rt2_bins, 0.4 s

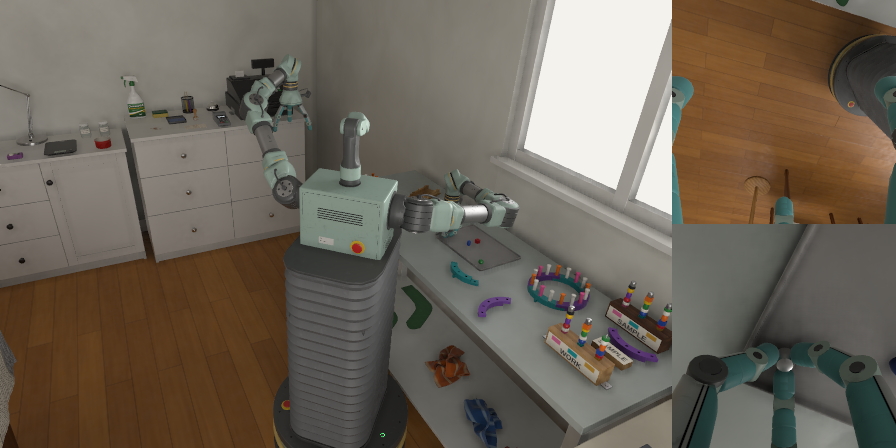R 501 -279 22, 0 -1 -100, -71 -71 0, 13, tips 0 -13 147, 13 7 147, -13 7 148. L 498 415 398, 0 0 -100, 0 -100 0, 142, tips 0 82 147, 71 -41 147, -71 -41 147. Base. Camera -1323 -427 1044, 82 29 -49, 34 -94 2

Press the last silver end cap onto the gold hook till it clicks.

0 128 128 136 128 128 128 255 128 132 126 124 126 126 133 125 125 128 128 128 128 128 128 0 128 128 128 128 128 128 128 128 128 128 128 128
